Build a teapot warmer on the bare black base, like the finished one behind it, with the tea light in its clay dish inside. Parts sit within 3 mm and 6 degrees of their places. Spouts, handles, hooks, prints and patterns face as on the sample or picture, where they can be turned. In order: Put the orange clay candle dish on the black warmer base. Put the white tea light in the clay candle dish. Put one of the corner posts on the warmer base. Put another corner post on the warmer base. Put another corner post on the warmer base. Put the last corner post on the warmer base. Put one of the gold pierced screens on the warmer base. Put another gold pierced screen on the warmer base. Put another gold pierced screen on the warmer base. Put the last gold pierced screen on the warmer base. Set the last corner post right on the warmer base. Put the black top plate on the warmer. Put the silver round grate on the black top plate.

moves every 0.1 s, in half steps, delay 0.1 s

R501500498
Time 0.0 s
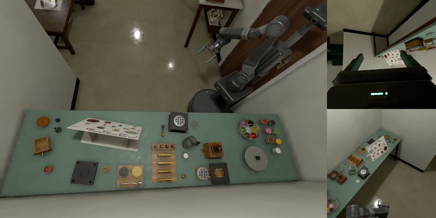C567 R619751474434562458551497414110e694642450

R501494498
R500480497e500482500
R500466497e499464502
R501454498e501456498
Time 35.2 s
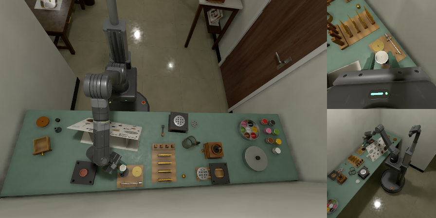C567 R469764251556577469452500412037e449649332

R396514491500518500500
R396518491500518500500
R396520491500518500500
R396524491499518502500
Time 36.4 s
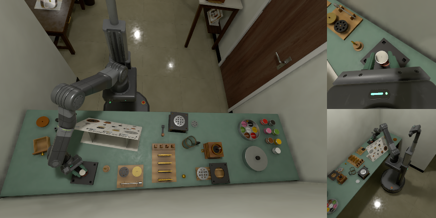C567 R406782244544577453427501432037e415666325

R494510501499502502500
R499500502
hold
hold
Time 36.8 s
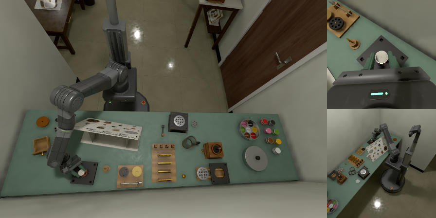C567 R404785244543577453426500432037e413668324

hold
hold
R503498502
R506498502
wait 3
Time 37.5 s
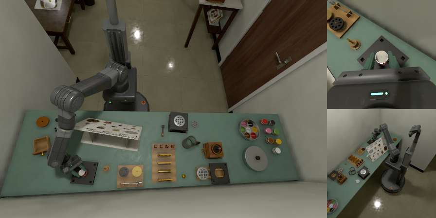C567 R405785244543577453426500432037e413668324

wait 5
R502504501
R503510500
R504512501
R503512502
R500514503
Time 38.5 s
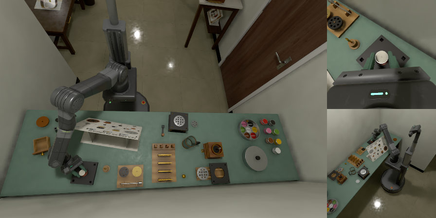C567 R405787244543577453426500432037e413669323

R500514503
R502512501
R502508501
R502504501
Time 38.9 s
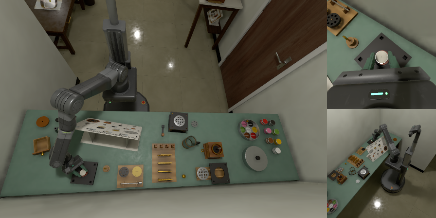C567 R405790244543577452426500432037e412672322

hold
hold
R503500502500500500513
hold
hold
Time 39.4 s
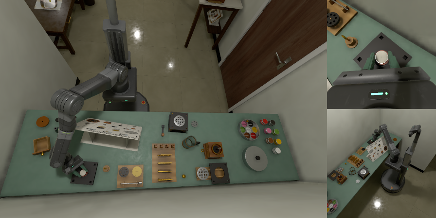C567 R405791244543577452426500433037e412672322

hold
hold
R502498501
hold
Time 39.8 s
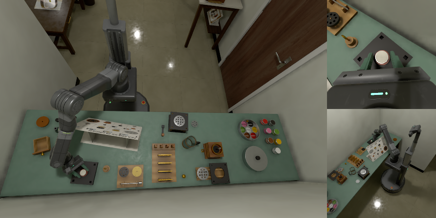C567 R405791244543577453426500432050e412672322

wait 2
R500492503
R500486503
R502478501
R506470502500500500485
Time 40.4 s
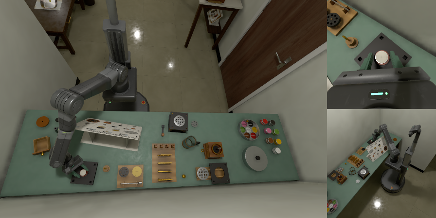C567 R405790244543577453426500432050e412671322

R522466507502498501500
R543466510503496502500
R565464514503494502500
R581464516505490504500
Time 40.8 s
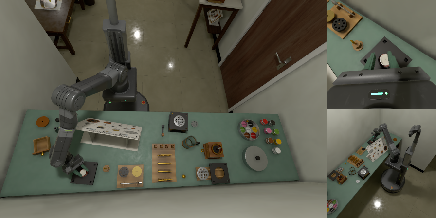C567 R409783245543578454427500432035e416666325

R592464518505488506500
R598466520505488506500
R603470521505486506500
R604474519507484508500
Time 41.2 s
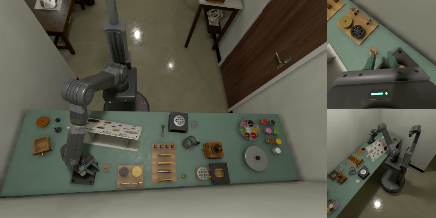C567 R429775249544581460433500426035e429656328

R605478518507484508500
R606482516507482508500
R605486515508482509500
R605490515507482510500
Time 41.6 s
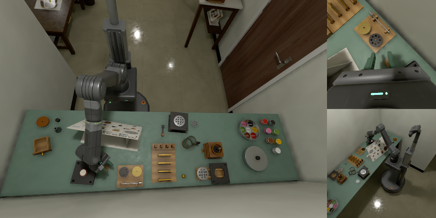C567 R452771253543585470443500418035e444651331

R605492515504480511500
R605494515504480511500
R603498516507480510500
R604500519507480510500
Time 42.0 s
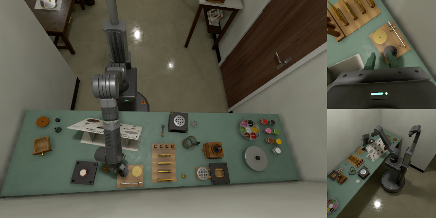C567 R479769256538591482457500410035e462650333

R603502521504480511500
R601502522503480512500
R602504525503480512500
R600504531504480511500
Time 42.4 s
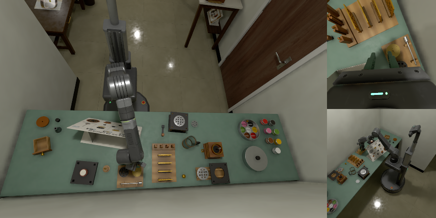C567 R502770260531594491472500404035e477652335

R596504536503482510500
R594504539501482511500
R593504546501484511500
R592504551501484508500
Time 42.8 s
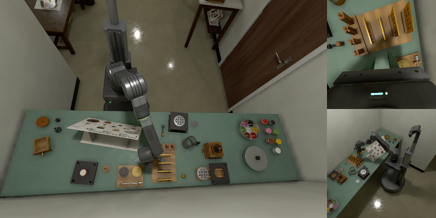C567 R521771267525597496484500401035e487653338

R586504556501484508500
R582504560501486508500
R578504560500490507500
R570506556499492504500
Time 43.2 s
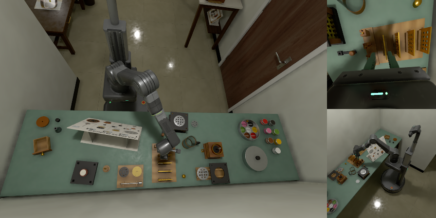C567 R541772279518598500496500400035e499655344

R553508549500494503500
R538508536500494503500
R521506521
R507504510
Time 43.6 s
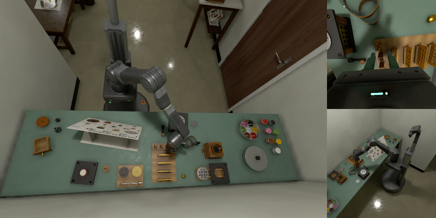C567 R554774290514599500501500400035e507656350

R502502504
R499500502
hold
hold
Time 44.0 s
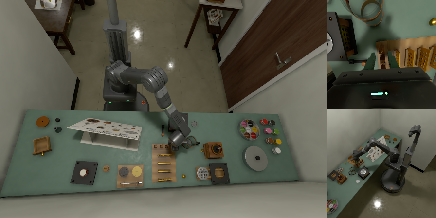C567 R555775291514599500502500400035e508657350

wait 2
R496498502
hold
R496498502
hold
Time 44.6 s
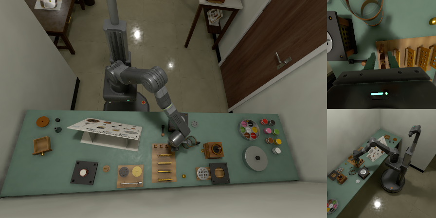C567 R555775291514599500502500400035e508657350

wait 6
R499506502
R499518502
R504532501
R509540502
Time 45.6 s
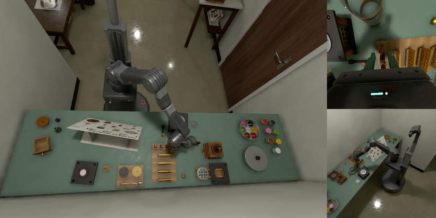C567 R555778291514599500502500400035e508658349

R508538503
R503528502
R502518501
R502508501
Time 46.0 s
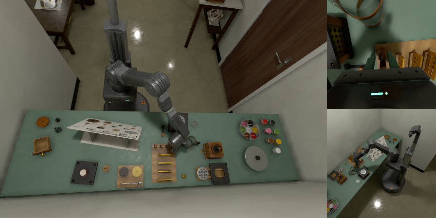C567 R557786291514599500502500400035e512663347

R499502502
R497500500
hold
R499498502
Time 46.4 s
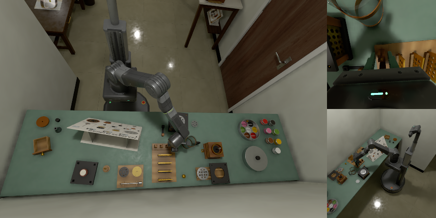C567 R557787291514599500502500400035e513664347

R499498502500498500465
hold
R499498502500500500500
hold
hold
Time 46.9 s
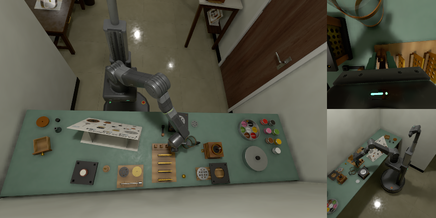C567 R557787291514599501502500400019e513664347

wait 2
R496494502
R496488502
R499478502
R499468502
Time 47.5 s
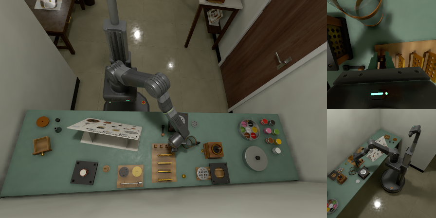C567 R557786291514599501502500400019e512664347

R497452500500504500500
R496436499500508500500
R491420496500512500500
R483410492500516500500
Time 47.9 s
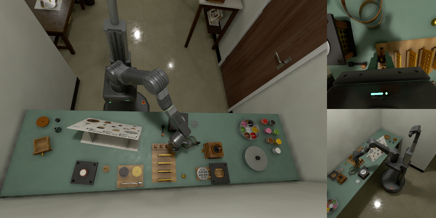C567 R557774291514599500498500400019e507656351

R468408483500518500500
R453414472500522500500
R434432462500524500500
R418454455500526500500
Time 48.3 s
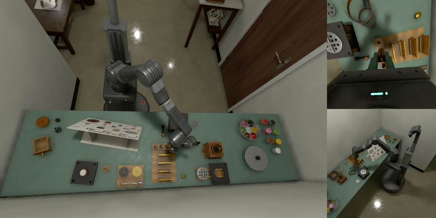C567 R550757286514599498485500401019e500649354

R410476453500528500500
R406492455500530500500
R403502456500532500500
R400510459499534502500
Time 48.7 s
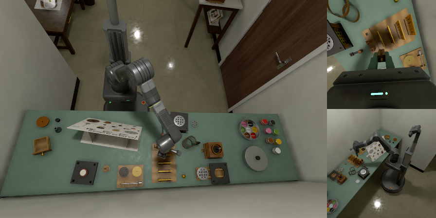C567 R531751276513599495464500407019e490645351

R400512463499534502500
R399510468500534500500
R395512472500536500500
R395512475499536502500
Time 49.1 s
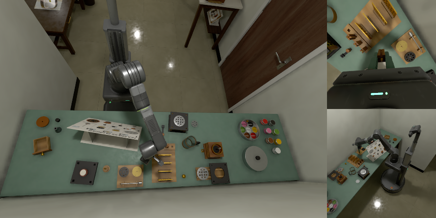C567 R509753267512599492441501419019e481644346

R396510478499536502500
R395508482500536500500
R393508486500536500500
R393508488500536500500
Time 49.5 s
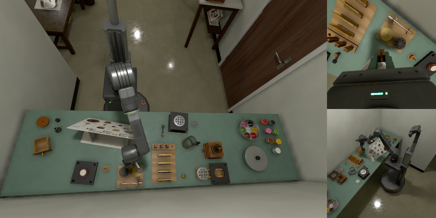C567 R486756261509599489421500439019e471644343

R395510490500534500500
R393510491499534502500
R394512494500532503500
R394512497502532501500
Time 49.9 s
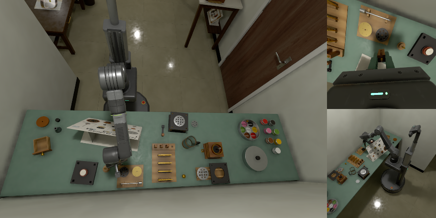C567 R459759258505599487406500466019e459644339

R393512498500530500500
R393514501499528502500
R395516502499526502500
R395518502500526500500
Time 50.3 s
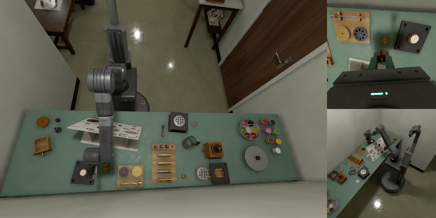C567 R435763258502599486401500488019e448646336

R395520505500522500500
R397522507500520500500
R400526506499516502500
R403534509499510502500
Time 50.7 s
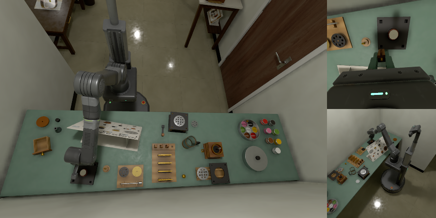C567 R414767258500599486400501503019e439649333

R413540509499506502500
R426544508
R450542507
R472536504
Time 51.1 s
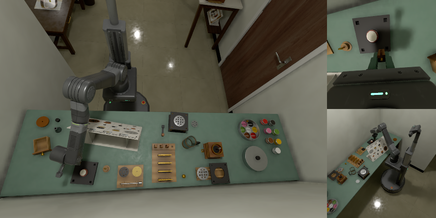C567 R395776259499599486400500508019e428656329

R489524504
R498512503
hold
R502500501
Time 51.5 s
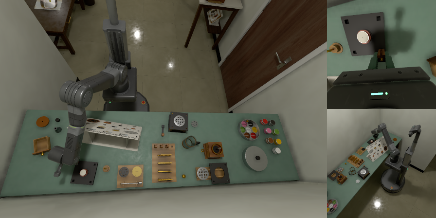C567 R390782260499599486400500508019e425660326

hold
hold
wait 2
R503496502
R506496502
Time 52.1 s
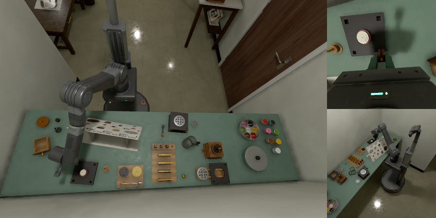C567 R390782260499599486400500508019e425660326

hold
hold
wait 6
R500504503
R500508503
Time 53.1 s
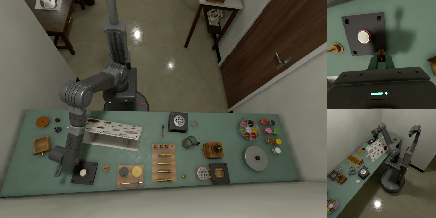C567 R391783260499599486400500508019e425660326

R500512503
R502512504
R503512502
R502514501
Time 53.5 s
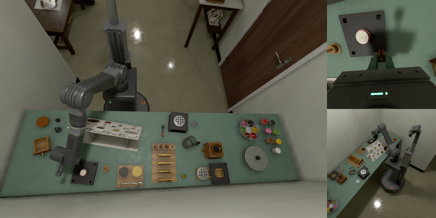C567 R391785260499599486400500508019e425661325

R502518501
R502520501
R502520501
R502520501
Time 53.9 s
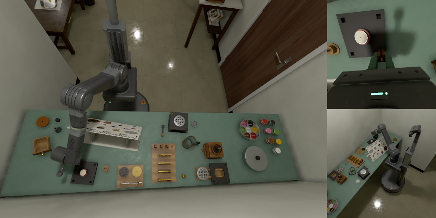C567 R391787260499599486400500508019e425663324

hold
hold
R502508504
R503500502503500500514
